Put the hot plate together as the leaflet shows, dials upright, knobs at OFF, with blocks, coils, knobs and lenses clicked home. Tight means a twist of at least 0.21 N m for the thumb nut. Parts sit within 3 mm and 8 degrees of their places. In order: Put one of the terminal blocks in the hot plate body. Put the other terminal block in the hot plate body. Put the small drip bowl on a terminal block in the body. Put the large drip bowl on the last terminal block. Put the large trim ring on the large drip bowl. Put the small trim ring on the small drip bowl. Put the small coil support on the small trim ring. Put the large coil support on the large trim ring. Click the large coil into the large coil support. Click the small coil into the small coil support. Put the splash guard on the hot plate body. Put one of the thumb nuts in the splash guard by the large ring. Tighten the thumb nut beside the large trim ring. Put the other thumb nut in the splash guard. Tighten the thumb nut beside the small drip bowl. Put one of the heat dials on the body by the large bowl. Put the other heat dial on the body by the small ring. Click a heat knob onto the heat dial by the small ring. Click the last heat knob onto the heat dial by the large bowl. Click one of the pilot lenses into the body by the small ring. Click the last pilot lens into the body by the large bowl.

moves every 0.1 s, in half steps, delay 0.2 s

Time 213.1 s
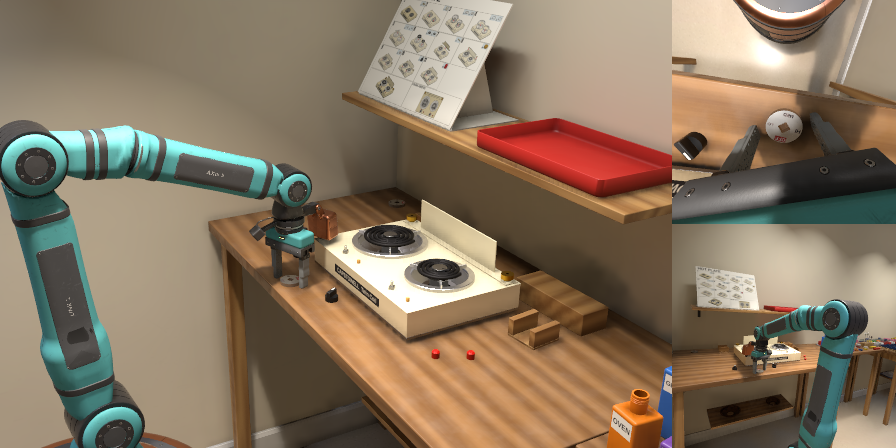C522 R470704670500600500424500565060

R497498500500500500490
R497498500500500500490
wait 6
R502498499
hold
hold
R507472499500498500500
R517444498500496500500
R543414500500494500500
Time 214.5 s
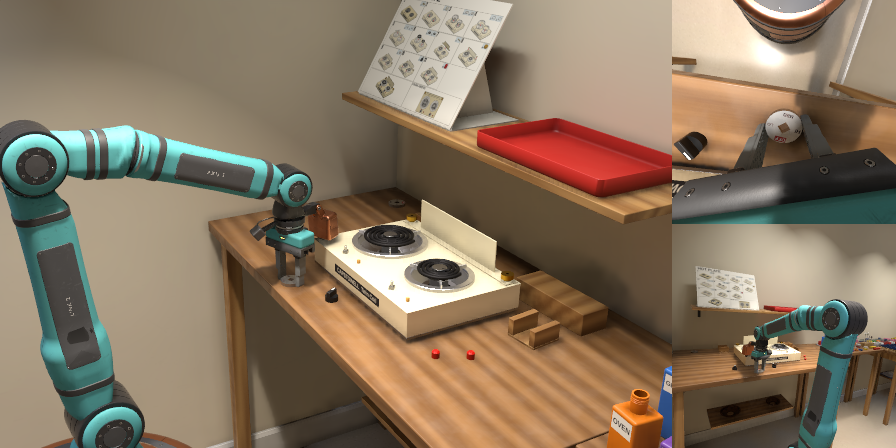C522 R470704670500600500424499565046

R569396502500490500500
R596392503500488500500
R612398505500486500500
R619416506499486498500
R618438507499486498500
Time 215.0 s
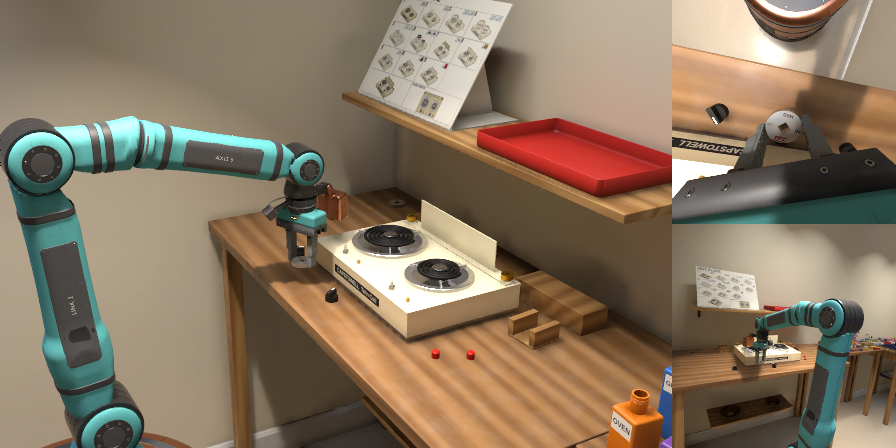C522 R479690670500600501421499562046

R596470507499488498500
R569496505500492500500
R539508500
hold
hold
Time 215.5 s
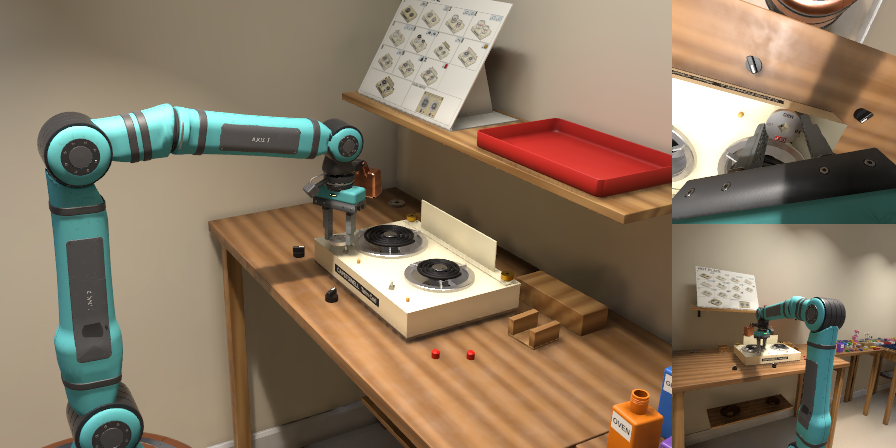C522 R499680672499600500416500555046

hold
R498498501
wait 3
R498508501
R499520503
R499526503
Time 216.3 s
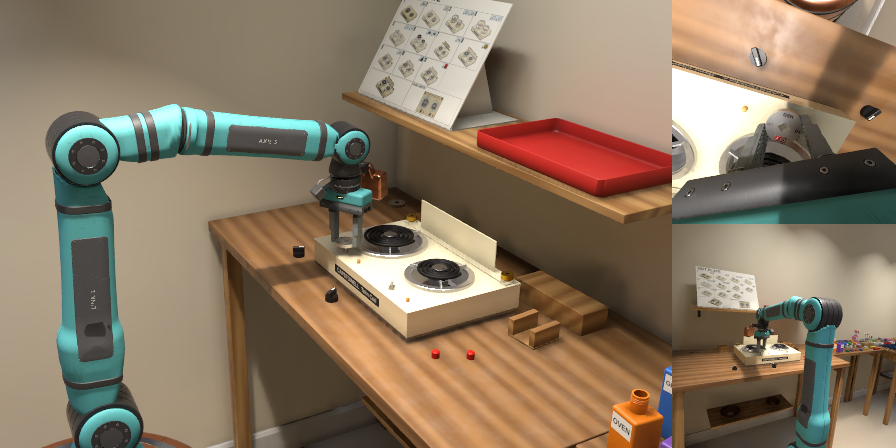C522 R501681672500600500416499554046

R499524503
R498520501
R497518499
hold
hold
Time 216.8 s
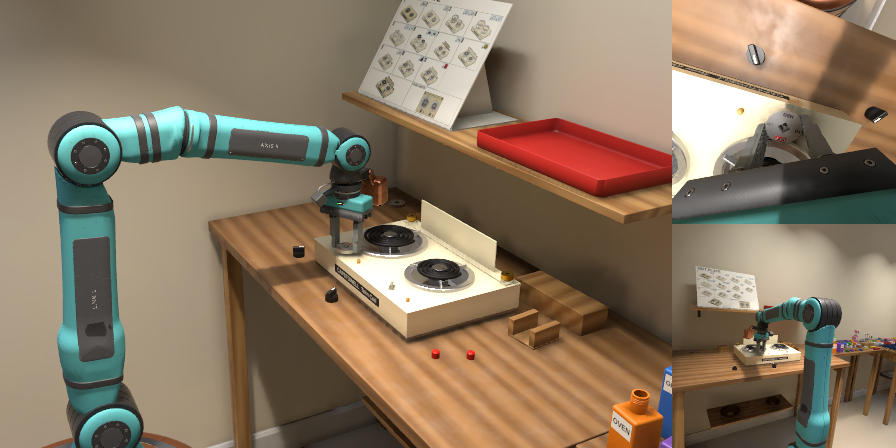C522 R502685672499600500416499554046

hold
hold
R497500499500500500511
hold
hold
hold
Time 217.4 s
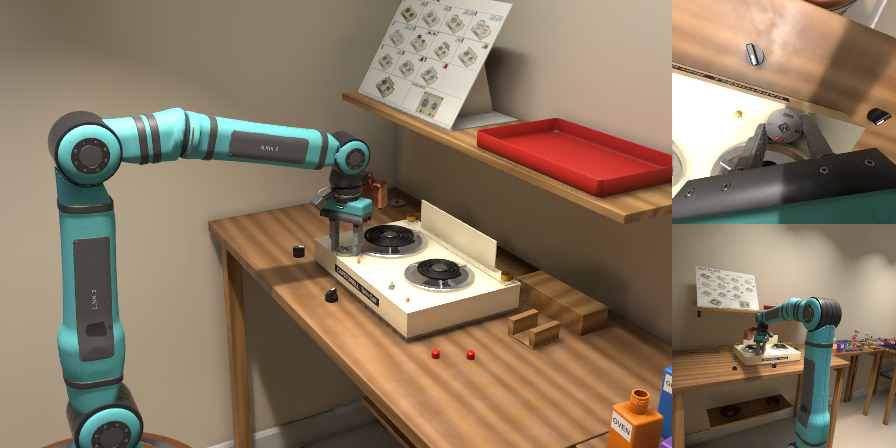C522 R502687672500600500416499554046

R499486503499502498500
R499464510499504498500
R503448527498514497500
R505442552496526493500
R509454578493538490500
R513468597491548487500
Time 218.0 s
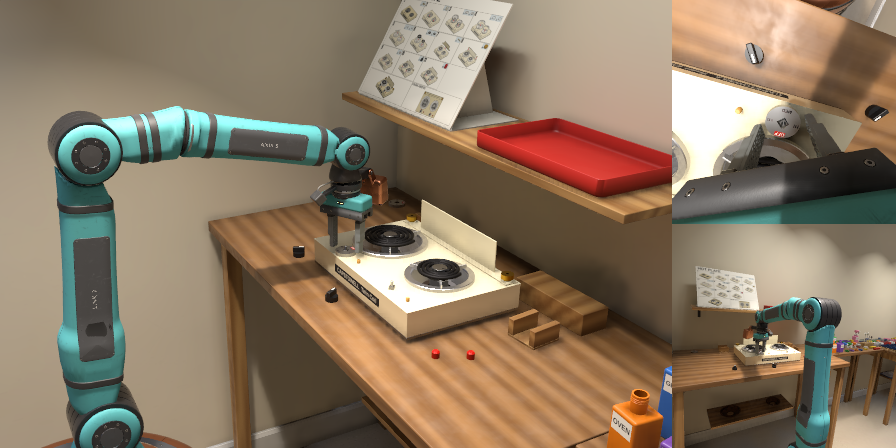C522 R502684673500600500417500556057

R516482608491554486500
R518494614492556483500
R519502614494558483500
R522510613495556481500
R523518611496556481503
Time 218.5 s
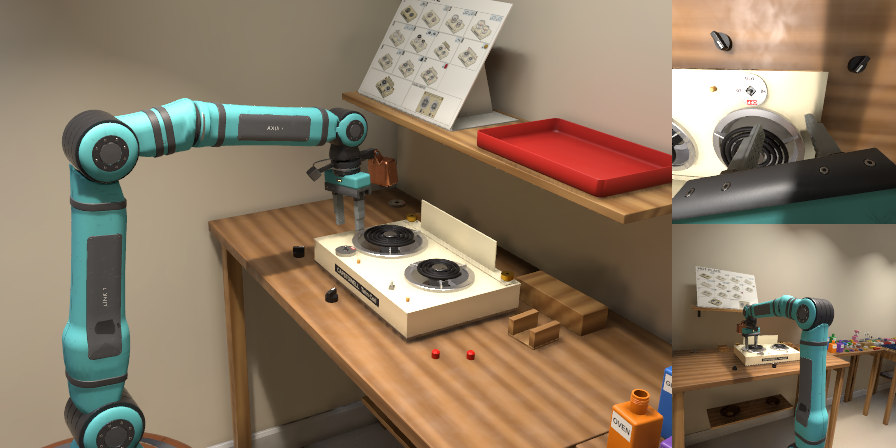C522 R505678690507600493438509578057

R525526609498556480500
R526534608499556479500
R529540608499556480500
R532544610500556479512
R535548612501558478500
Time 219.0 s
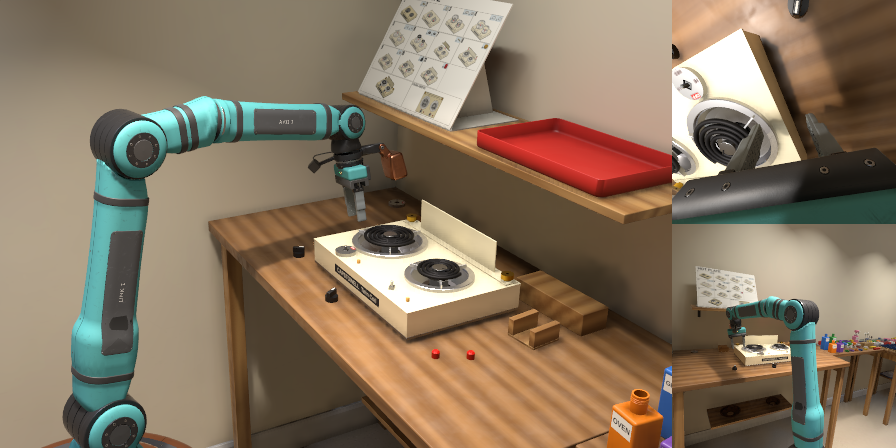C522 R509682711515598486472518594060

R537550616502560474500
R541554622504564472500
R546552629505566470500
R549550633506566471500
R553542630508564474500
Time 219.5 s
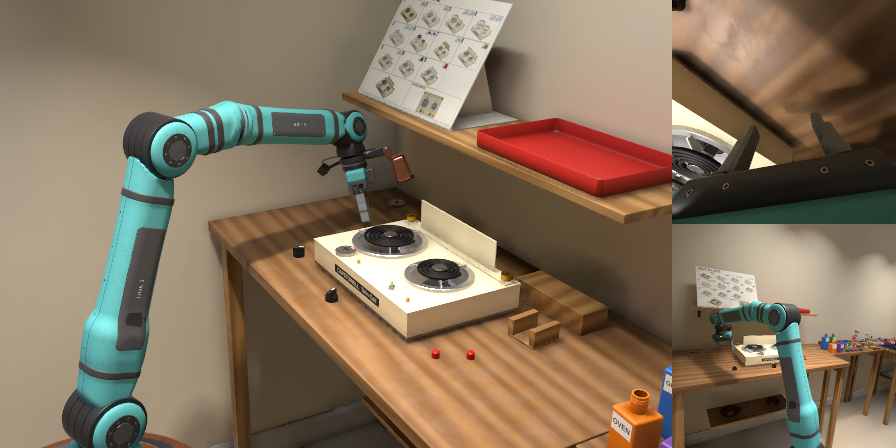C522 R516691733523595479512519597072

R555532625509560476500
R558522621508556479500
R562514621511554483500
R567508621513554487500
R571504621517554493500
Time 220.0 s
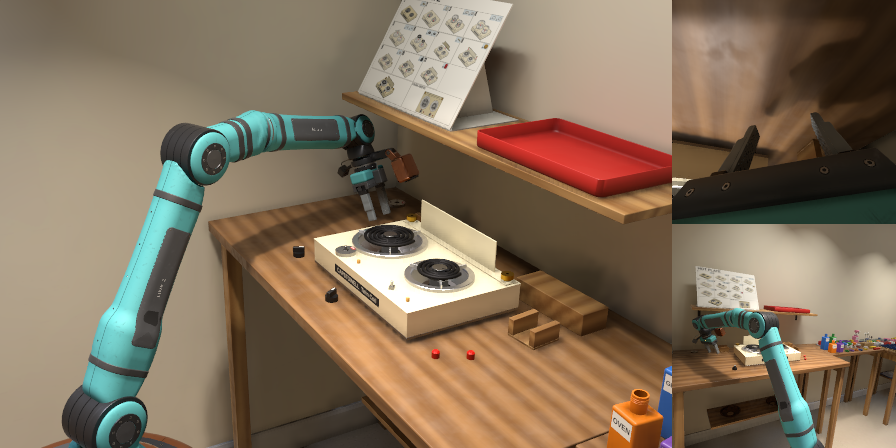C522 R526699757529592472553509584072

R566502617520550499500
R551502612524548507500
R531500597529542512500
R510500584534536519500
R493500566537530521500
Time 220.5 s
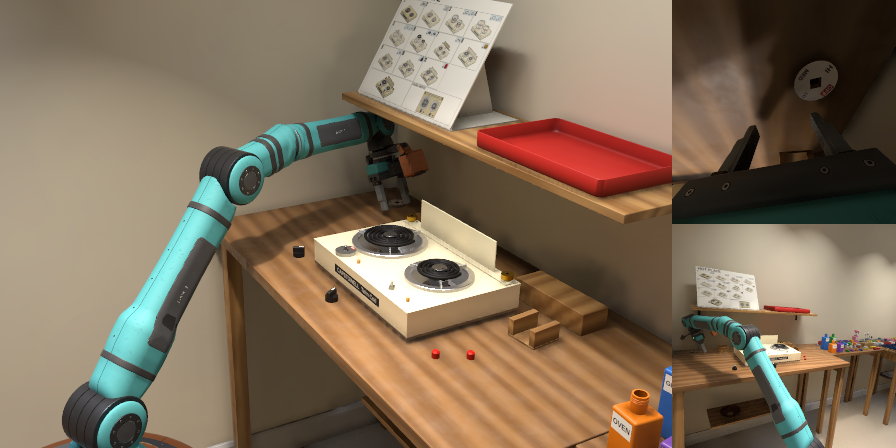C522 R539700783522594474581498559072

R485498547539524524500
R487498532536518522500
R495496518528512519500
R500496509520508514500
hold
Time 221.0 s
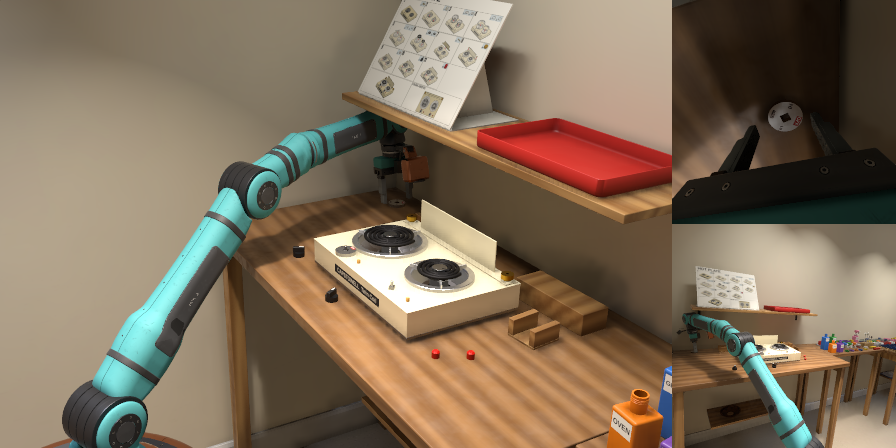C522 R539701794505600494590498543072

hold
hold
hold
hold
R499512497
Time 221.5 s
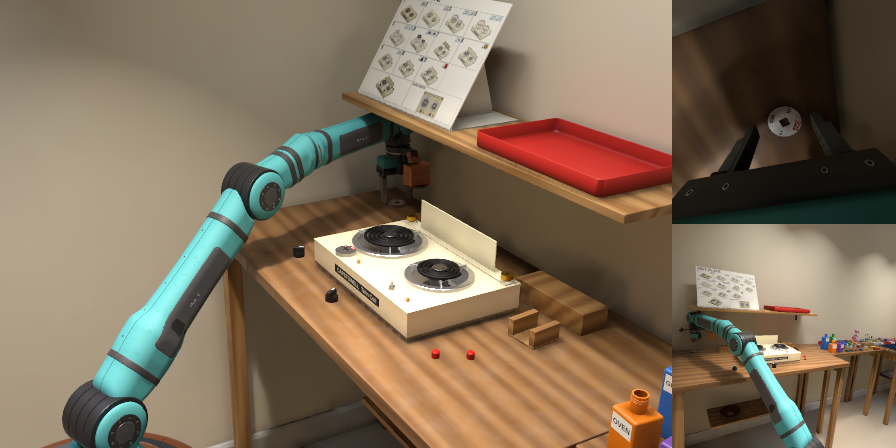C522 R539701795500600500591500541072

R500524500500502500460
R500526500500502500460
R500516500500502500460
R499506497500500500490
R501506498500500500490
R501506498500500500490
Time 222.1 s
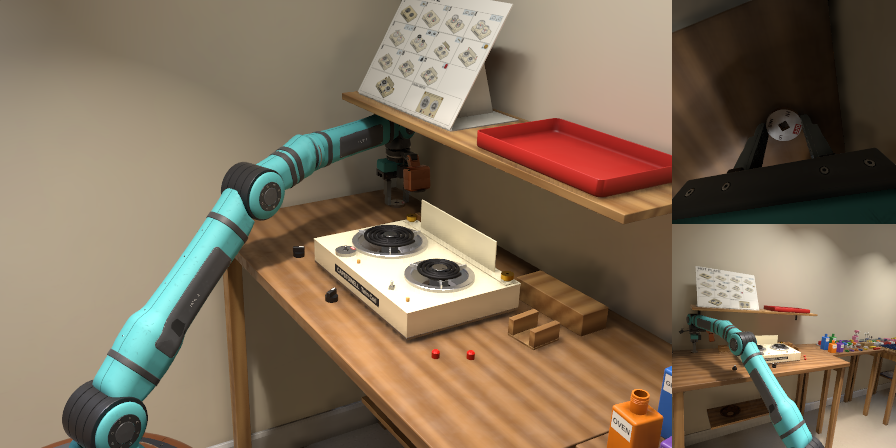C522 R539703795500600500592500540046

hold
hold
R498506499
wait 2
R494492498496500500500
R490478493492498499500
R487472486479498498500
R485470474467496495500
R487476459457494494500
R485484445451492491500
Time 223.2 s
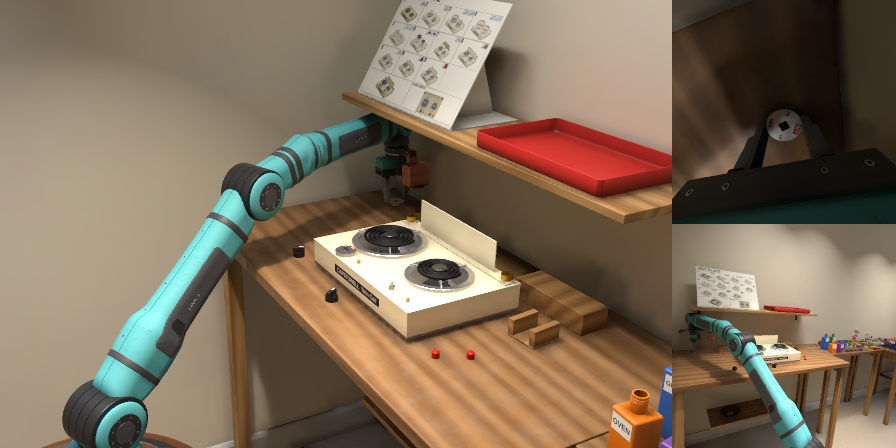C522 R538700793501600492591502541046

R472484426451490491500
R456482409452488489500
R439484390459486487500
R431486376468484489500
R428492366479484492500
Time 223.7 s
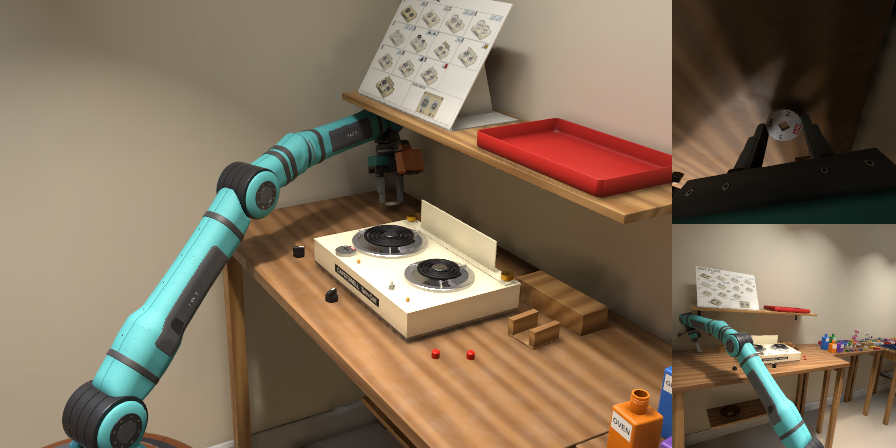C522 R533698780508593463589510544046

R429492359488484494500
R435492357495486497500
R440488355500486500500
R449480355505486503500
R456470355507486504500
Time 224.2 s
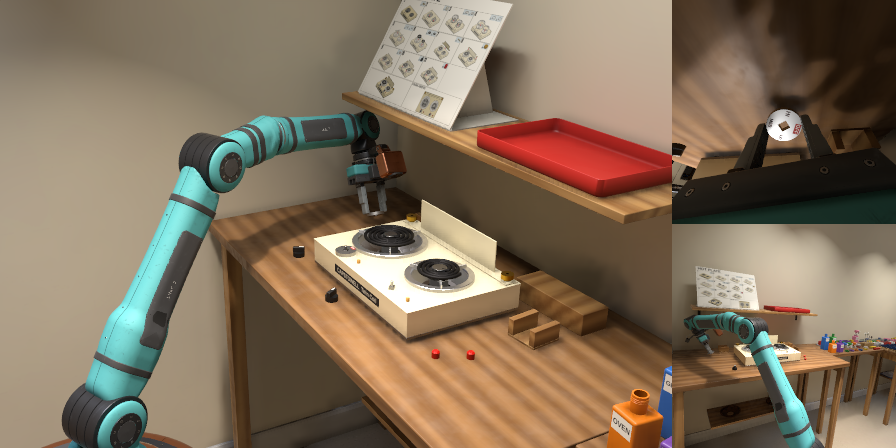C522 R520697755517588456585510552046

R465458356510486507500
R471448357510488507500
R479440360513488506500
R486434361512488507500
R493430364514486508500
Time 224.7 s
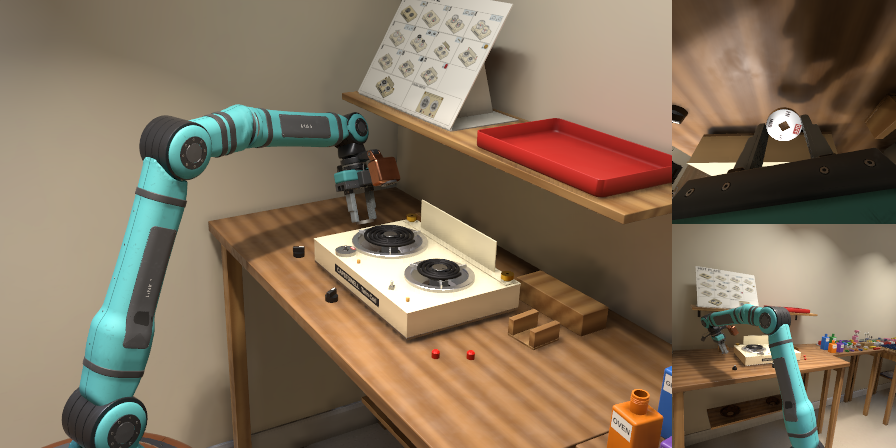C522 R514691730517591462580510560046

R498430364513486510500
R505434362514486511500
R508440359514488512500
R511452356515488511500
R515462355513488509500
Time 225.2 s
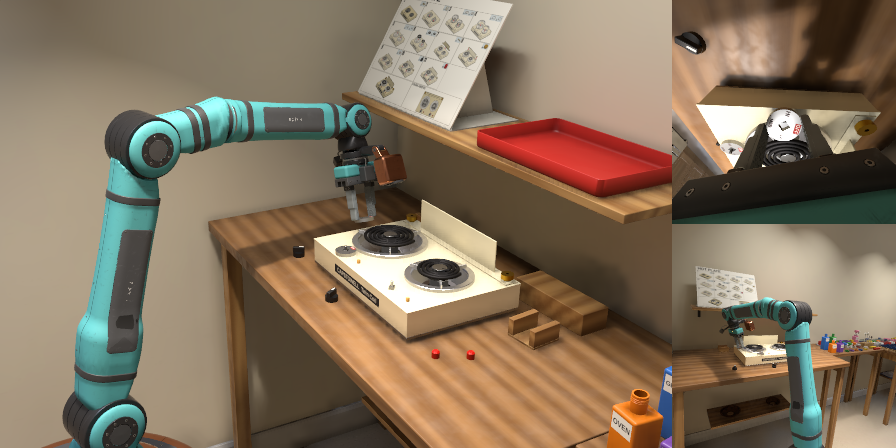C522 R513679705514595472573509567046

R517474353514486508500
R520482350514486509500
R522488349514486509500
R522492350514488509500
R522496350514488509500
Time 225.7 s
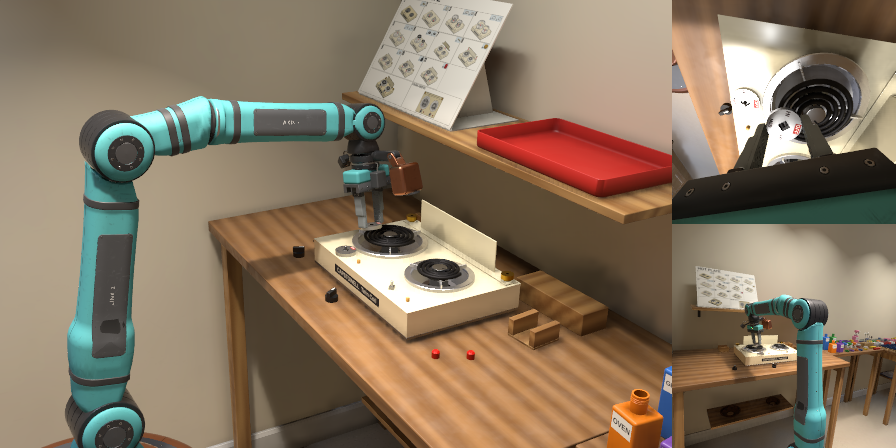C522 R517673677509598483567507574046

R524498352512488508500
R522504350512488508500
R521506353513488507500
R521514359513488507500
R520520369512488506500
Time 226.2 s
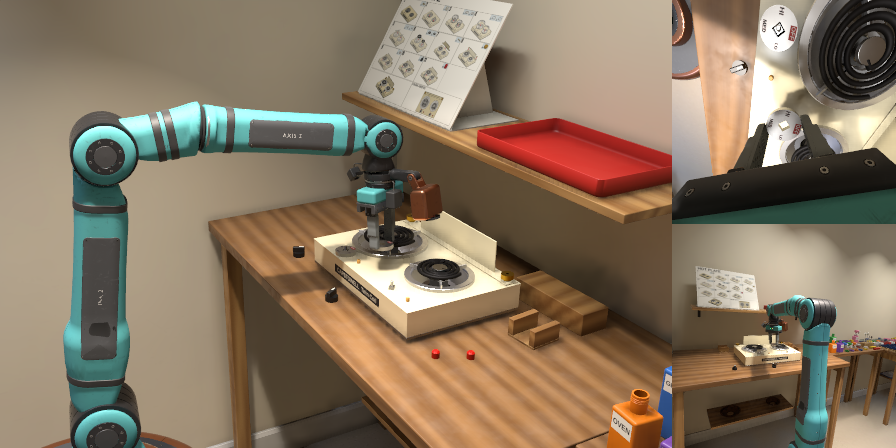C522 R522674646503600493559503580046

R515528396509490506500
R509532428507494503500
R502524460
hold
hold
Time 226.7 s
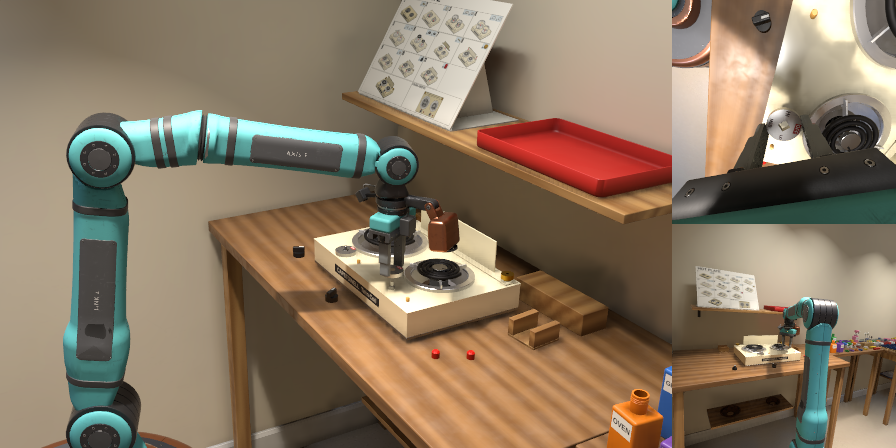C522 R525678628500600500555500584046

hold
hold
R498510501500502500500
R497522502500504500500
R497528502
R496526501
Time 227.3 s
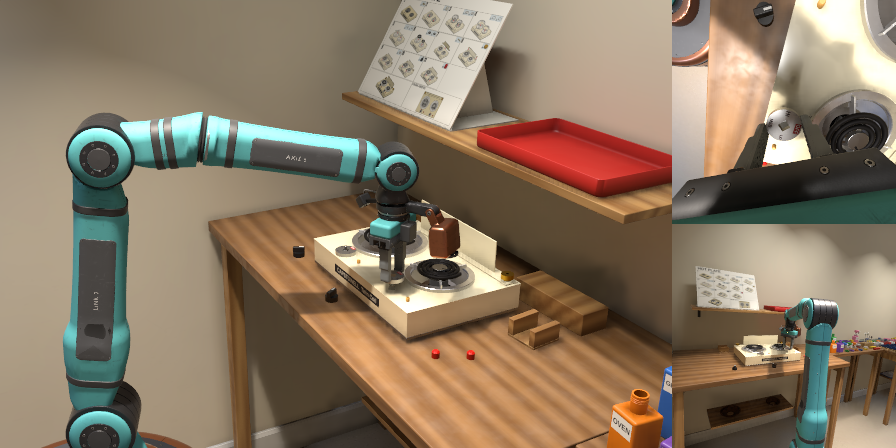C522 R525680626500600500555500584046

R496520501500502500500
R497516499
R497512499
hold
hold
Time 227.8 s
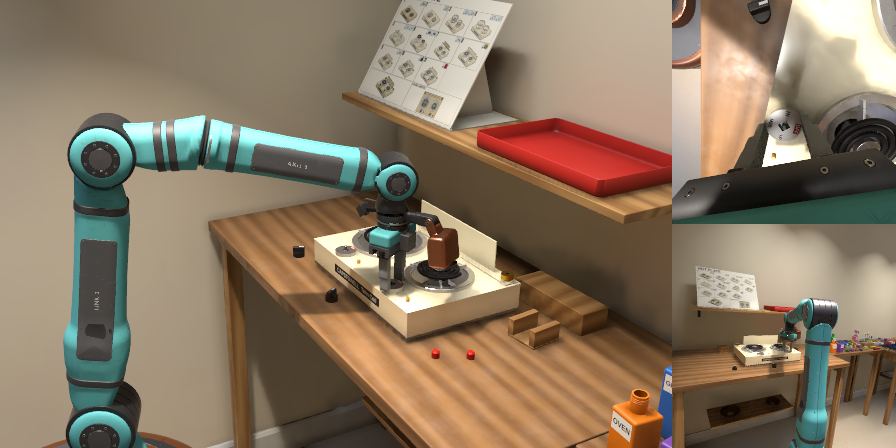C522 R525685627500600500556500583046

hold
R498500501500500500511
hold
hold
hold
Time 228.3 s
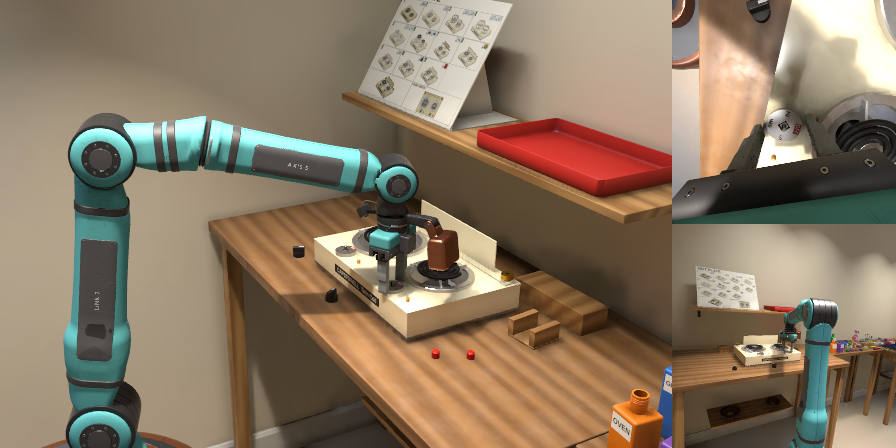C522 R525686627500600500556500583057

R491488501500502500496
R483470507500508500500
R464460515500518500500
R442460526500530500500
R419472534500542500500
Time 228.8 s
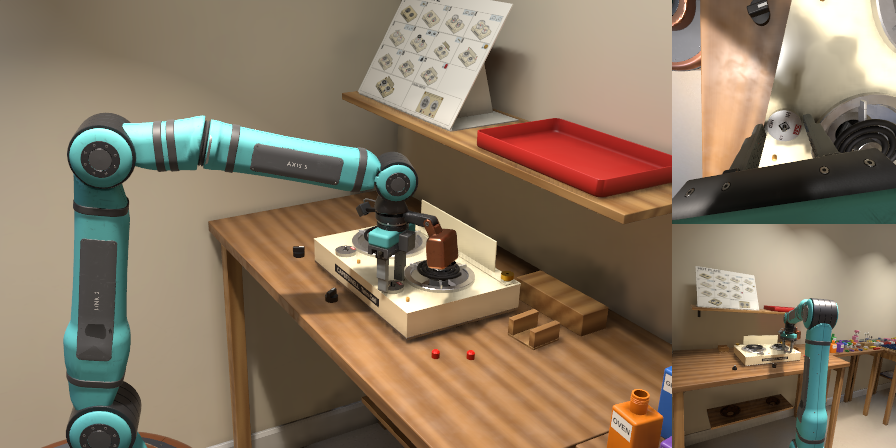C522 R524684627500600500558500582053

R399490544500554500500
R389504550500560500500
R390516549500560500500
R399524549500558500500
R412532548500554500500
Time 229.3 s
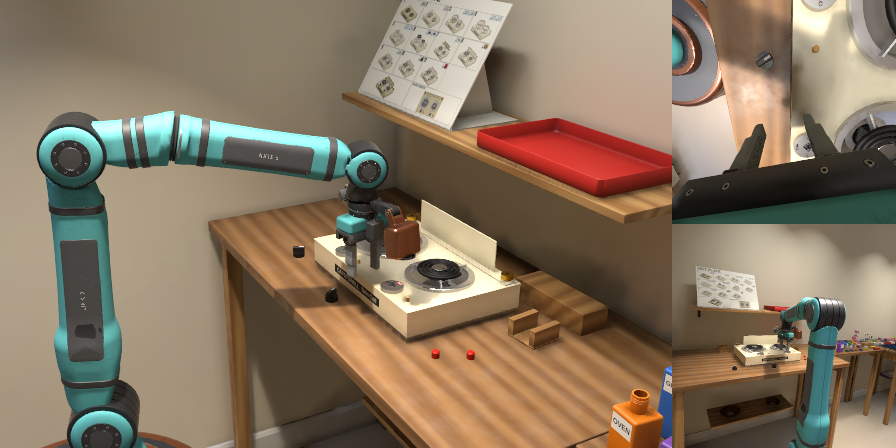C522 R506682635500600500582500557053

R430540551500550500500
R450548551500544500500
R470550546500536500500
R489546538502526501500
R498536527502516501500
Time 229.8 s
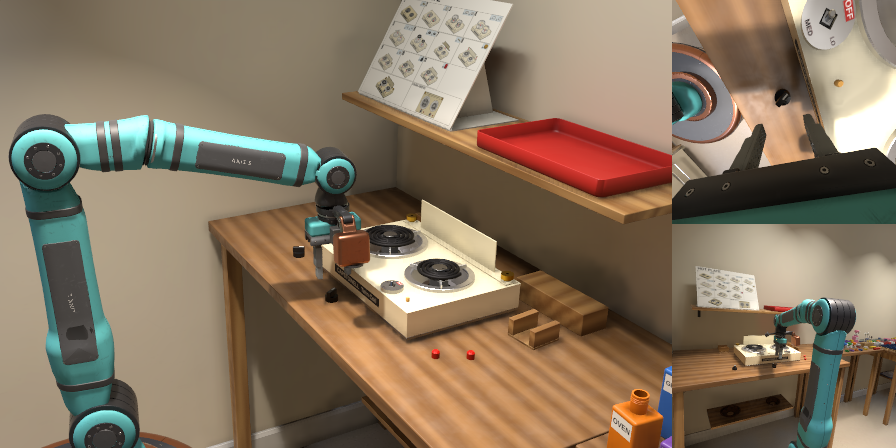C522 R494688644500600500595500531053

hold
hold
hold
hold
R489492495500508500500
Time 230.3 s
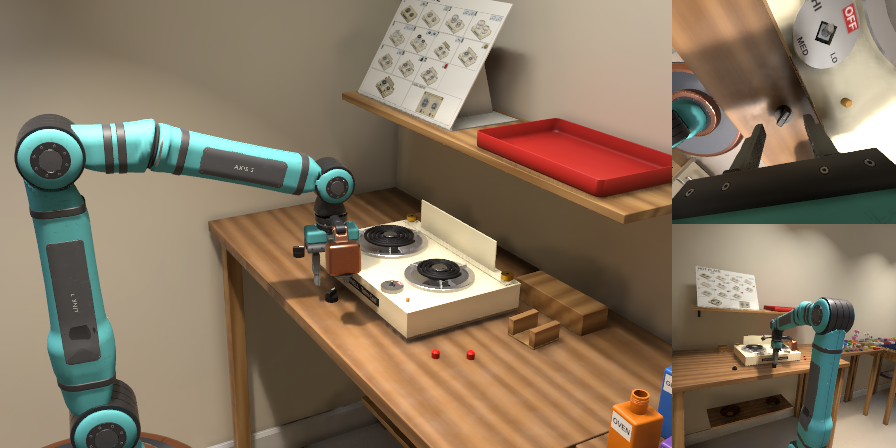C522 R494694648500600500598500522053

R480488489500518500500
R479486491500532500500
R489492496500540500500
R504500503500538500500
R513508507500530500500
R514506506
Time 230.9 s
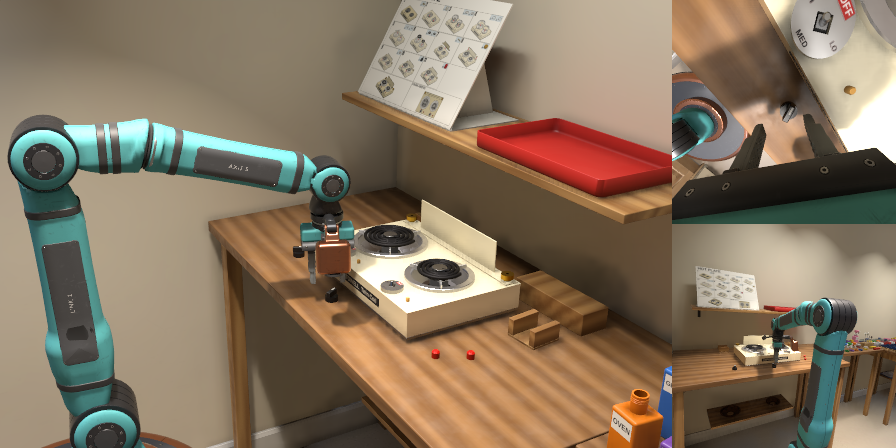C522 R491693647500600500600500509053

R508504506
hold
hold
hold
R498512498
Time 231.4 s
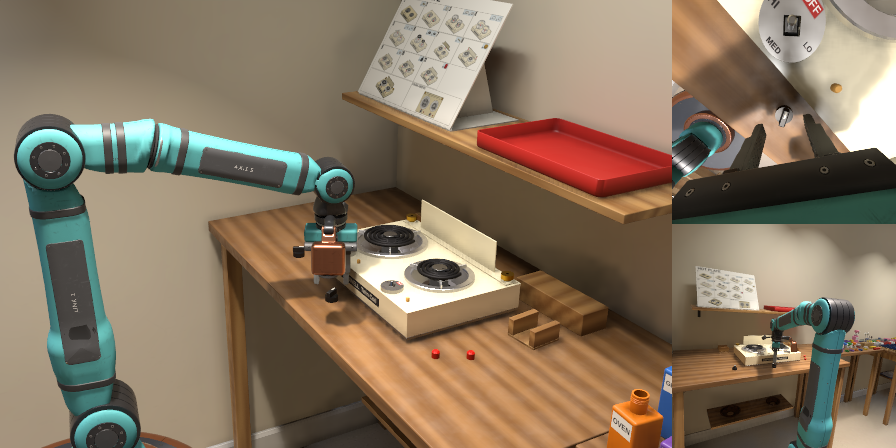C522 R494694648500600500600500496053

R498526498
R498538498500502500500
R498544500
R498540500
R498534500
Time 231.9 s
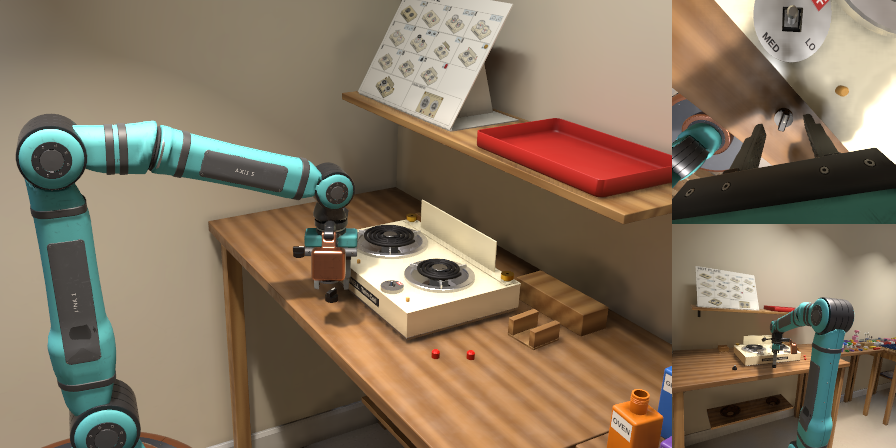C522 R494699648500600500600500495053

R498522498
hold
hold
R498500500500500500460
R498498500500500500460
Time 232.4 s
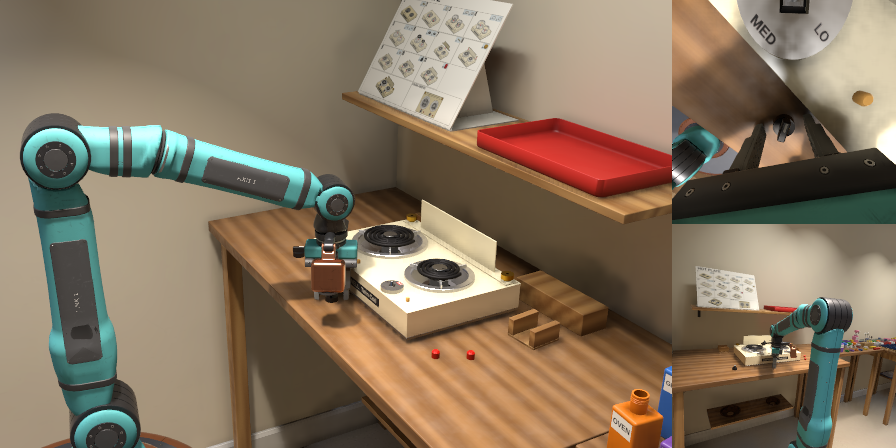C522 R494704648500600500600500495053

R498498500500500500460
R498498500500500500490
R498498500500500500490
R498498500500500500490
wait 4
R500474494500502500500
R505448486500506500500
R518418467500518500500
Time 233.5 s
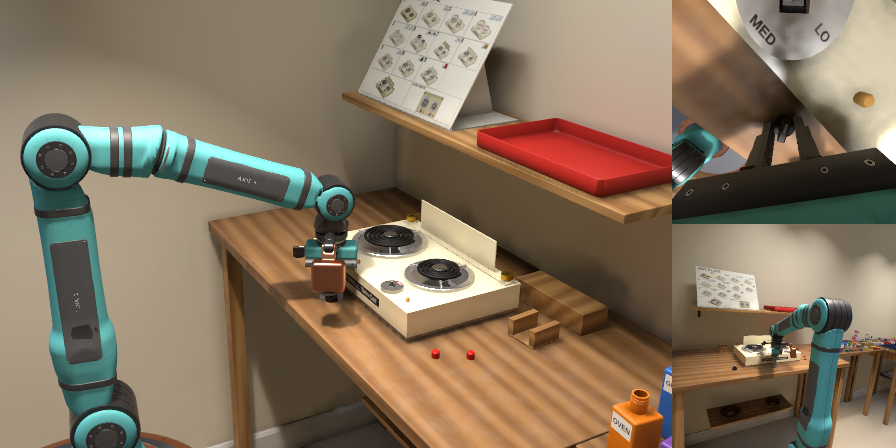C522 R494704648500600500600500495028

R533400448500528500500
R555398434500538500500
R574404427500544500500
R594420429498548500500
R608434434498548500500
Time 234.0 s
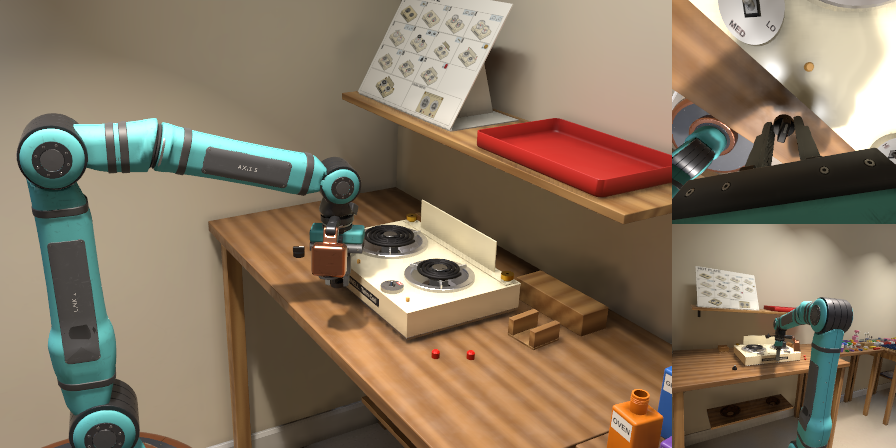C522 R498691642500600501599500483028

R611454440498546501500
R607472448499542498500
R583494461499532498500
R559508475499522498500
R532512487
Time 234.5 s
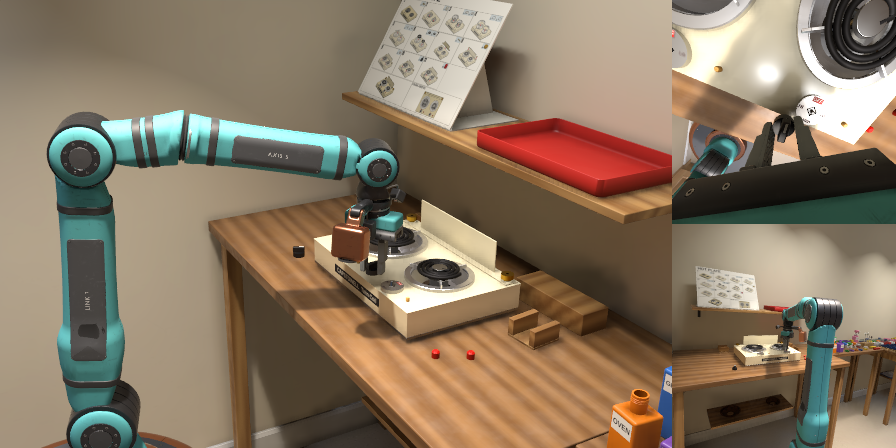C522 R517679630499600500589501455028

hold
hold
hold
R497498499
hold
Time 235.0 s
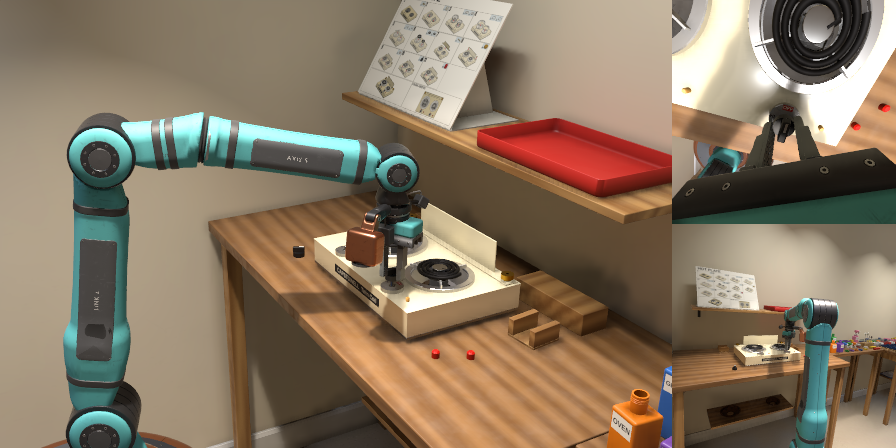C522 R525681627500600500584500446028

hold
R497502499502502499500
R497508499
R497512499
R498516501
R498520501
R498524501
R497528499
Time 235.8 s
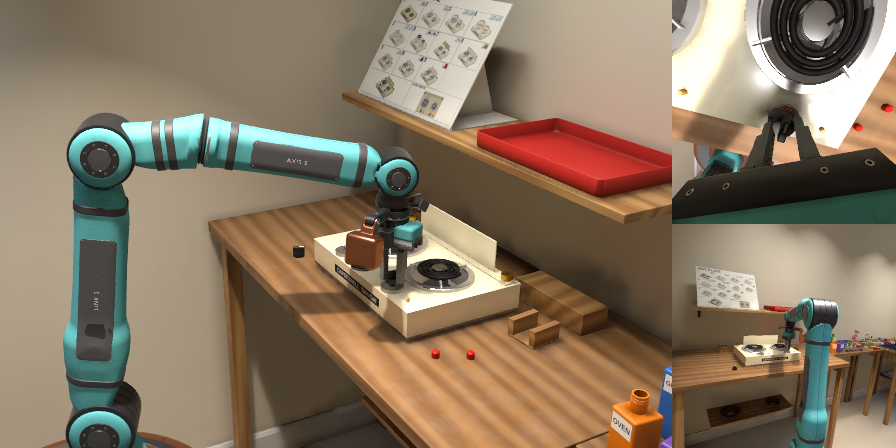C522 R525682626500600501584500445028

R497532499
R497534499
R498530501
R498512501
R498496501
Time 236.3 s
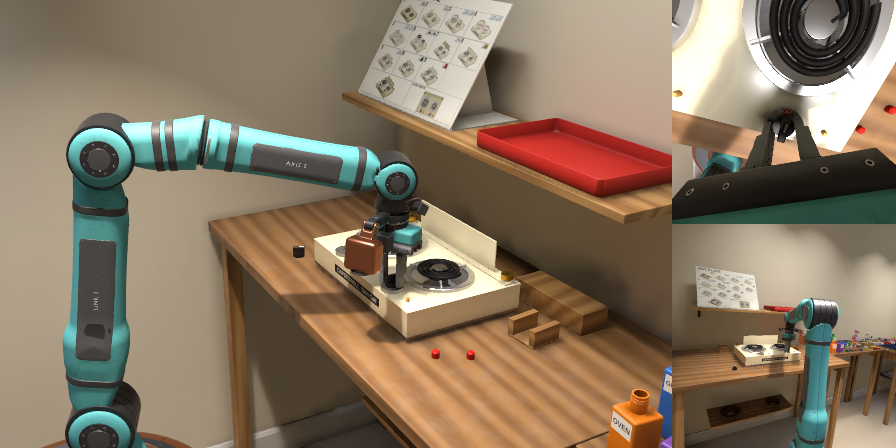C522 R525684627501600501584500445028

R497492499
R497490499
hold
hold
hold
R497494499
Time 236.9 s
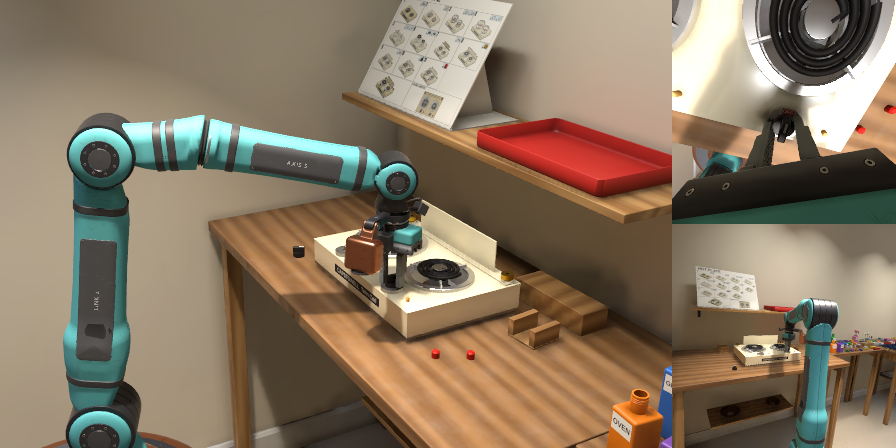C522 R525684627500600500584500446028

R497496499500500500510
R497498499
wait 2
R497494499
R497474499
R495450503
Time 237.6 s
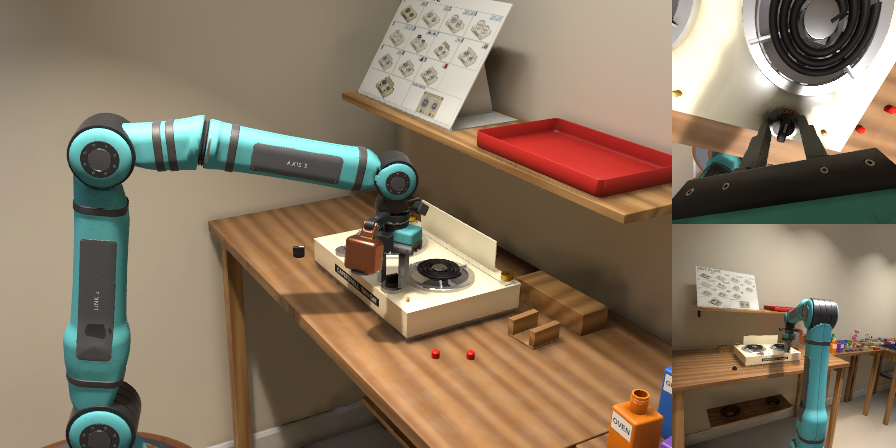C522 R525684626500600500584500445038

R486438516500494500500
R475438535500486500500
R455454567500474500500
R438470594500466500503
R425488615500458500500
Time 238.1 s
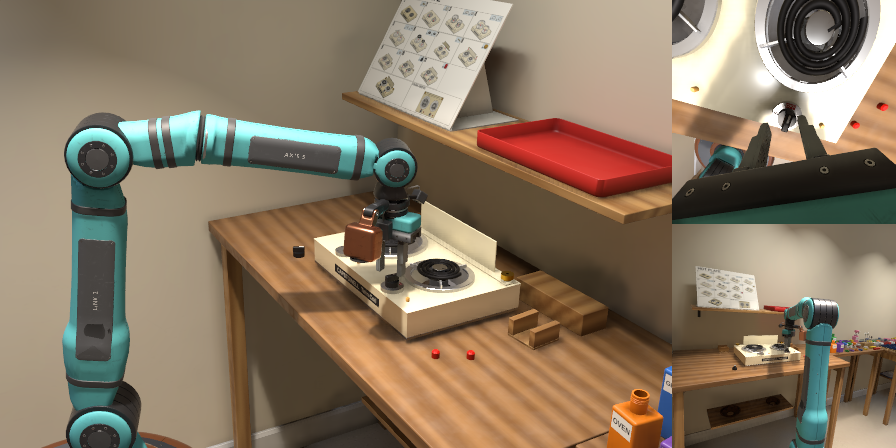C522 R523676629500600500586500449038

R417498623500454500504
R414506626500452500500
R414510629500450500508
R412512629502450499500
R411514630502452500500
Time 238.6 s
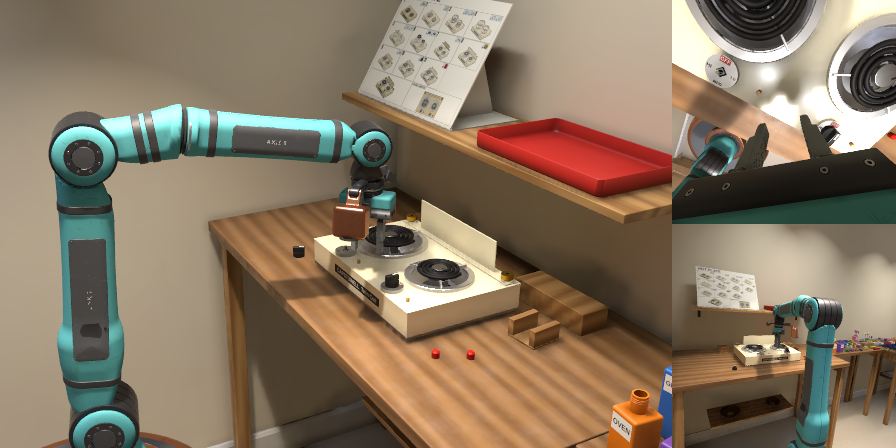C522 R510674651500600500597500474053

R412516630502452500500
R413518630502452500500
R413522630500450500500
R415526628500452500500
R415532627500452502500
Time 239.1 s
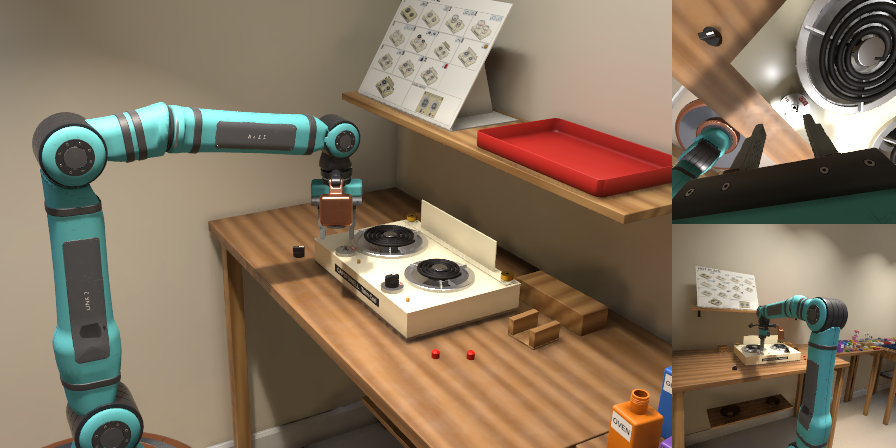C522 R495677673501600500600499502053

R416540623502452502500
R422554616502456502500
R431564603502460501500
R447566579502470501500
R464558552502480501500
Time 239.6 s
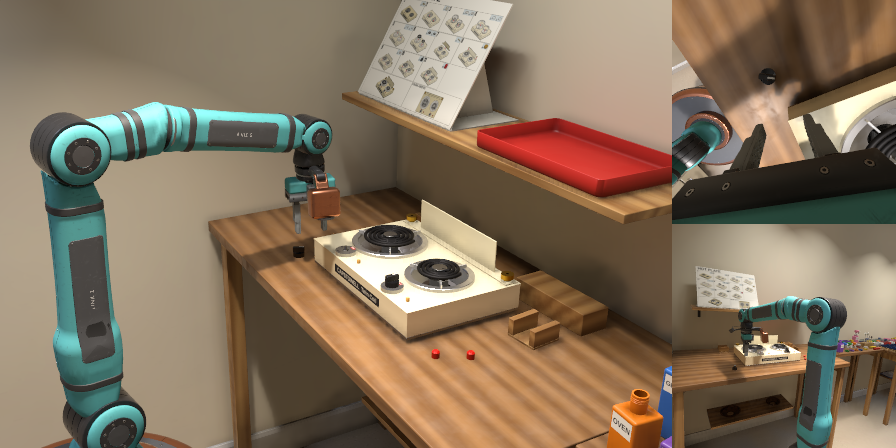C522 R480684696500600499594500533053

R479538526
R490522511
hold
hold
hold
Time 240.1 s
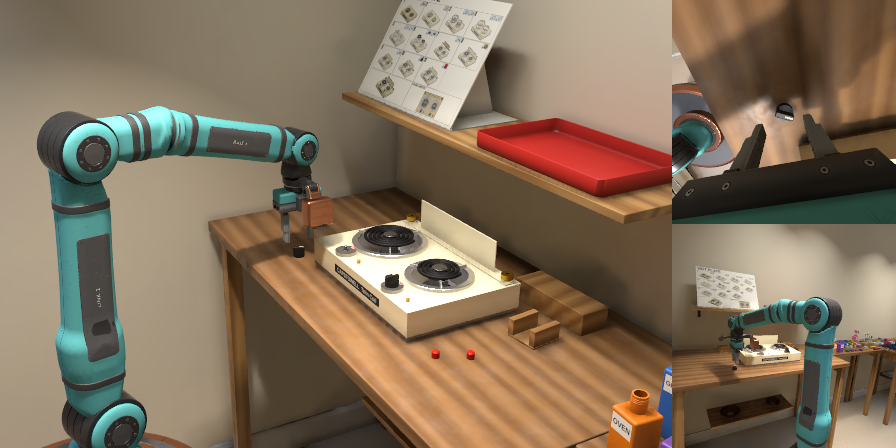C522 R473694707500600500589500546053

hold
R500512500
R499526502
R499538502
R499542502
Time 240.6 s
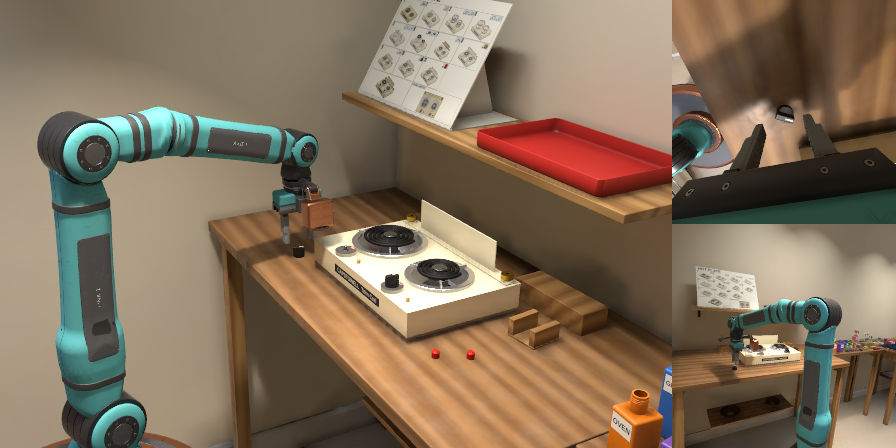C522 R473695707500600500589500546053

R498540499
R498534499
R498522499
R499512497
hold
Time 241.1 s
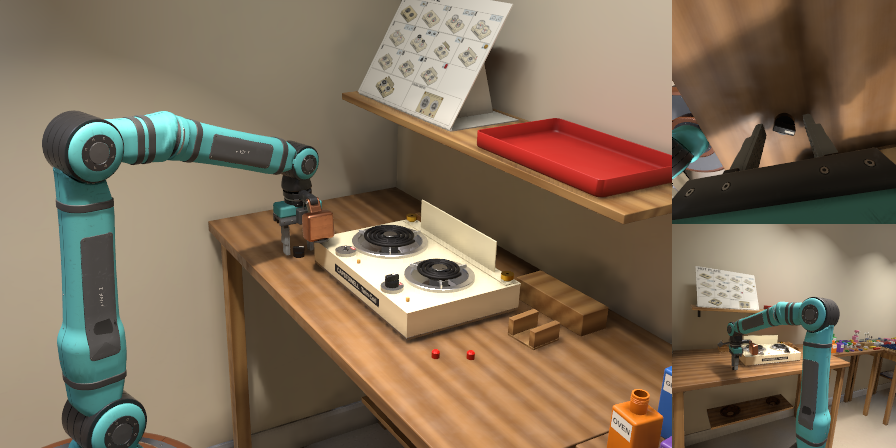C522 R473703707500600500589500546053

R501500498500500500460
R498498499500500500460
R498498499500500500462
hold
hold
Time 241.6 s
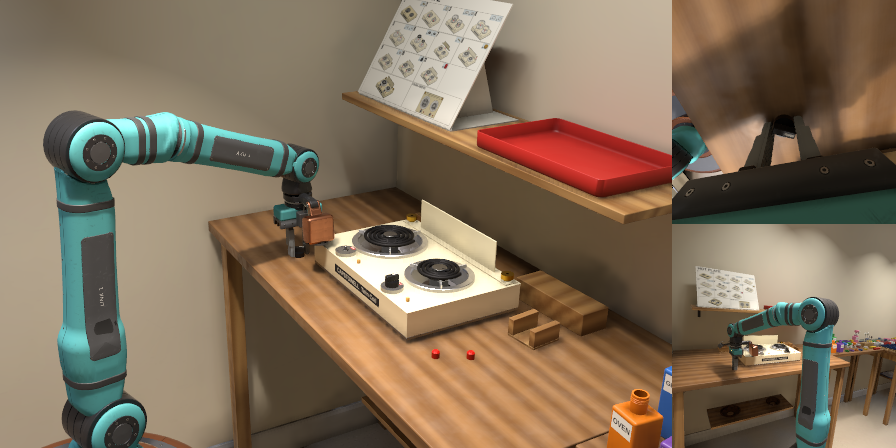C522 R473704707500600500589500546029

hold
R502474496500498500500
R506448492500494500500
R520418479500484500500
R533400463500476500500
R549398445500468500500
R558406430500464500500
